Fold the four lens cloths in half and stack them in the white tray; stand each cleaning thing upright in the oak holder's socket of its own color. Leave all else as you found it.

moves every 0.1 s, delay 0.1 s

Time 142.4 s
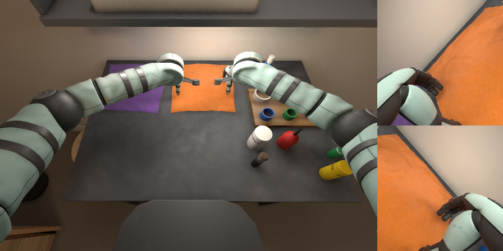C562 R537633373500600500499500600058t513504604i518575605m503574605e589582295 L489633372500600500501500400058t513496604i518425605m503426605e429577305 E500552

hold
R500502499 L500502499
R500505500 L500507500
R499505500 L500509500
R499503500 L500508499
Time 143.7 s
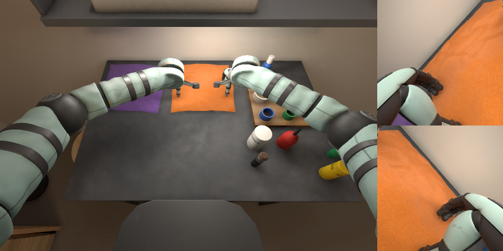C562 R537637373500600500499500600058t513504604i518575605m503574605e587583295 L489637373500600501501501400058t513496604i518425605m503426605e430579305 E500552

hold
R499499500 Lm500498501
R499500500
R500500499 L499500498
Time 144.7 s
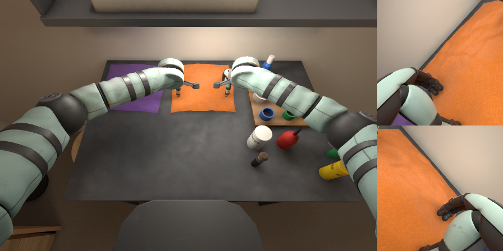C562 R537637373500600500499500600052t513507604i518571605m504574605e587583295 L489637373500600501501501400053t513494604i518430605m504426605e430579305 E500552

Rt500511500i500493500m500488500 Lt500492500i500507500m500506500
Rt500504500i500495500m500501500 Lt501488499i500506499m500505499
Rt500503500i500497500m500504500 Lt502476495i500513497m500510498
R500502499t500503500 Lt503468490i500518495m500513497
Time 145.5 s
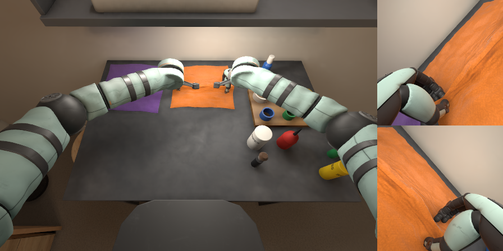C562 R537638374500600500499500600019t514529601i517552603m503568604e587583295 L489638373500600500501500400002t514463599i517451602m504445602e430579304 E500552

Rt502517494m500487498 L500500499t499505503i501501501m500500502
Rt500505499i500495499m500491499 Lt499505503i500500501m500500502
R500501498t500500501i500496500m500495500 Lt499505503i500498502
R500501499t499497502i501498500m500499501 Lt499504502
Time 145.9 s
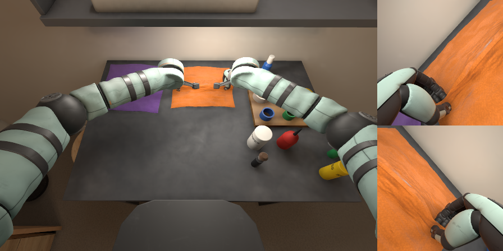C562 R537638373500600500499500600004t514536600i517548603m503556603e587584295 L489638373500600501501501400006t513468603i517452604m504446604e430579305 E500552

Rt499495502i501499500 L500502499t500504501
R500502499t499495502i500500501m500500501 Lm500501501
Rt499495502i500501501 Lm500500501
Rt500495502i500502502 L500502498t499504501
Ri500503501m500501501
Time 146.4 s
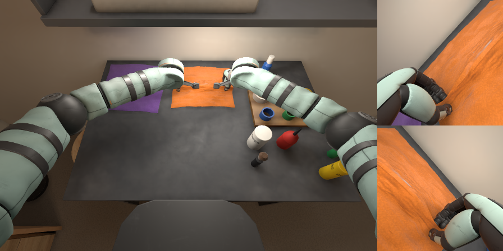C562 R537638374500600500499500600009t513530603i517547604m503556604e587584295 L489638373500600501501501400009t513470603i518452604m504446604e431579305 E500552

Rt500495501 Li501497501
Rt500495501i500503501 Lt500503501
hold
L500502499t500504501
Rt500498501i500501501m500500501 Lt500501501i500499501m500501501
Rt501508498i500496499m500497500 Lt501491497i500505498m500504499
Rt502518493i500489496m500493499 Lt502481492i499511495m500507498
Rt503523489i499485493m500491497 Lt503475488i499516493m500510497
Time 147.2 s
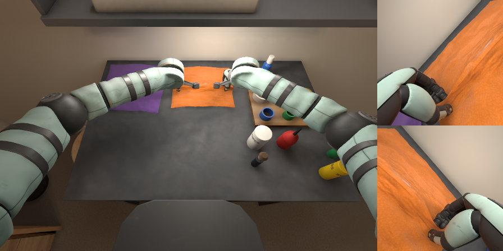C562 R537638374500600500499500600003t514535602i518546604m503555604e587584295 L489638374500600501501501400003t514466602i518454603m504447604e431579305 E500552

Rt502520490m500491498 Lm500509497
Rt502520490i499485493 Lm500507498
Rt503520490m500496499 Lt503479489i499515493m500506498
Ri500482492m500496499 Lt503478489i498516493m500507498
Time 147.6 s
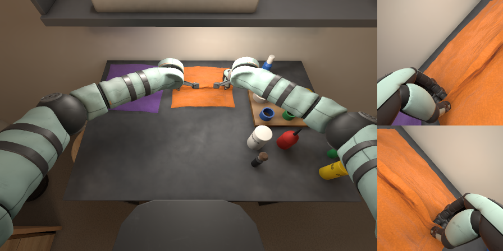C562 R537638374500600500499500600000t511537601i514546604m503547602e587584295 L489638373501600501501501400000t513464602i517454604m503451603e431579305 E500552

Rt505521489
Li501517492
Ri501481492m501496499 Lt503477488i498517492m501508497
Rt504522488
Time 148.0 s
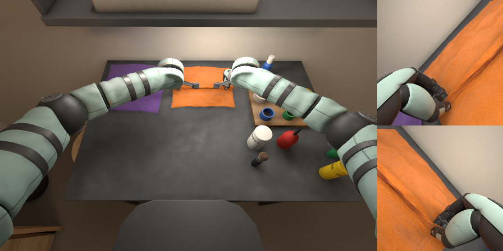C562 R537638374500600500499500600000t512536602i516546604m503547603e587584295 L489638373500600501501501400000t513465602i518455604m503452604e431579305 E500552

R500502498i500481491m501496498 L500500498t503476488
R500500498t504523488i499481491m500495498 L501499498
R500497497 L501495498i498518491
R499492497 L500491497t503476487m500508496
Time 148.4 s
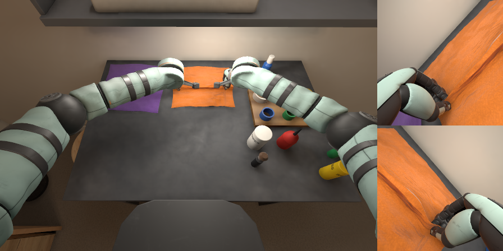C562 R537637373500600500499500600000t513536602i518545605m504546603e587583294 L489637372500600500501500400000t514464603i518455605m503452604e430579304 E500552

R499489497t503524488i498481491 L499488497
R500488497i497481490 L499488497t503475487
R500489498t503524487i498480490m500495497 L500490498i499519491
R499490498t504524487m500494498 L500491498
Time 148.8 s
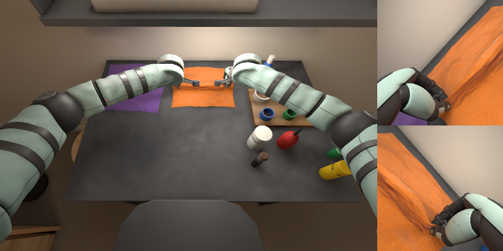C562 R537633372500600500499500600000t513537603i518545605m503546603e589582295 L489632372500600500501500400000t513464603i517454605m503452604e428578305 E500552

R500493498m501494497 L499493498i499520490m501509496
R500495499i498479489m501494497 L499495499
Rt504525486
Rm500494497
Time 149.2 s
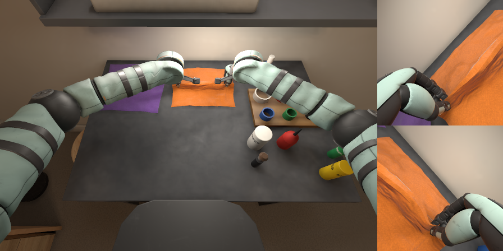C562 R537631372500600500499500600000t513537603i518545605m504546604e589581295 L489631372500600500501500400000t513464603i517454605m502452605e428577305 E500552

hold
Lm502510495
L500498498t503475486
hold
Lt503475486
hold
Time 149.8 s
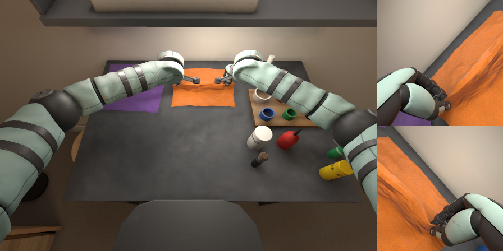C562 R537631372500600500499500600000t513537603i518545605m504546604e589581295 L489631372500600500501500400000t514464603i517454605m504452605e428577305 E500552

R500498498
R500495495 L499496496
R499491492 L499492491
R498485486 L499486485
R498480481 L499481481
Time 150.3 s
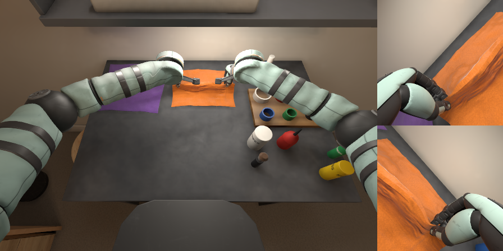C562 R537627367500600500499500600000t513537603i518545605m504546604e592581294 L489627367500600500501500400000t514464603i518454605m504452605e425577304 E500552

R498478479 L498479479
R498478478500500500500 L498478479500501500500
R498479478 L497478480e488492501
R497479479 L497478479e489491501
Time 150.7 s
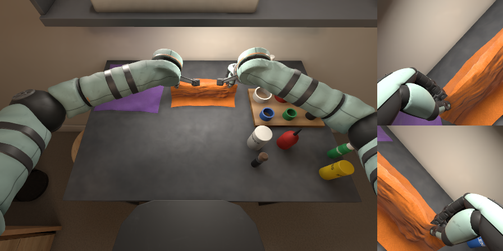C562 R536618358500600500499500600000t513537603i518545605m504546604e597579292 L488618358500600501500501400000t514464603i518454605m504452605e419574304 E500552

R496478479 L497478479e490492500
R496477479500501500500 L496478480499501500500
R495478479 L495479480500501500500
R494479479500501500500 L494479479
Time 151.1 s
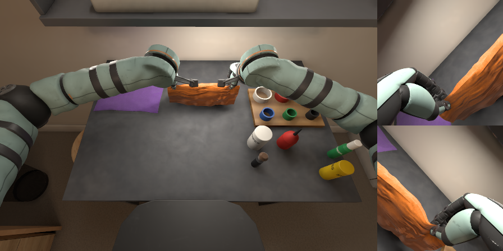C562 R534608349500600501500499600000t513537603i518545605m504546604e600576291 L486609350501600502499502400000t514464603i518454605m504452605e414571304 E500552

R493479479501501500500 L493479479501500501500
R493479479 L494479480
R493478480501500499500 L494478481501501500500
R493477481502500499500 L493476481
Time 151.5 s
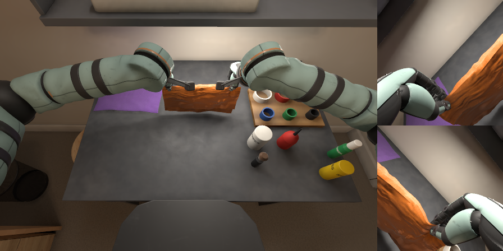C562 R531599341500600503501497600000t513537603i518545605m504546604e600572293 L483599341501600504498504400000t514464603i518454605m504452605e409567303 E500552

R492476481502500500500 L492476482501500500500
R492476482 L492476483502499500500
R492476483501500500500 L492476483
R492475483502500500500 L493476483501500500500
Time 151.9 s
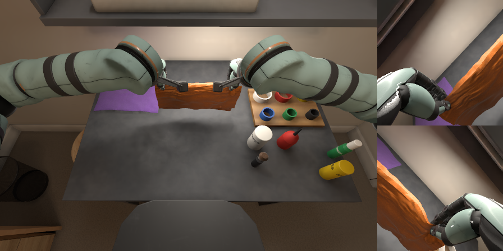C562 R528590334500600506501494600000t513537603i518545605m504546604e599565296 L480591335501600506499506400000t514464603i518454605m504452605e405559304 E500552

R492477486 L493477485
R493481488501500500500 L493480488501500501500
R495485491 L495485491501500501500
R497489494 L497490494
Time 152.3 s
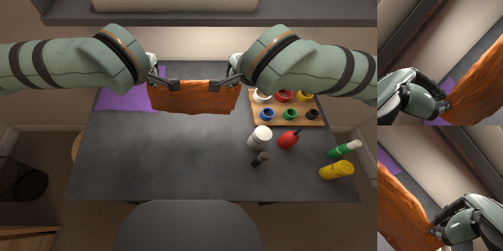C562 R525582329500600508501492600000t513537603i518545605m504546604e598557300 L477582330500600508499508400000t514464603i517454605m504452605e403551303 E500552

R499494496 L499494497500500500500
R499497498
L500498498
hold
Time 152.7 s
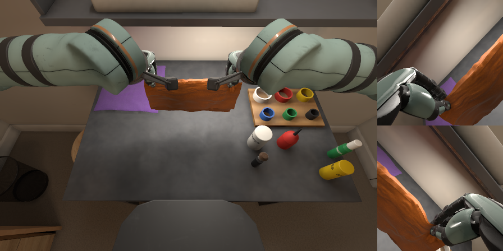C562 R525581329500600508501492600000t513537603i518545605m504546604e597555300 L477581329500600508499508400000t514464603i517454605m504452605e402550303 E500552

hold
L500499499
R500496499e501492499 L500496499e499495499
R500489498501500500500e504474497 L500489498501500500500e498479497
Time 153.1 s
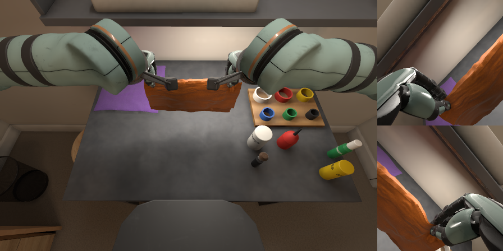C562 R525581329500600508501492600000t513537603i518545605m504546604e598554300 L476581329500600508499508400000t514464603i517454605m504452605e402550303 E500552

R500481497e504460494 L500481498e498465494
R500475497e503456492 L500476497e498461492
R500472498e502458492 L500472497e499461491
R500475499e500466492 L500475499e500468492
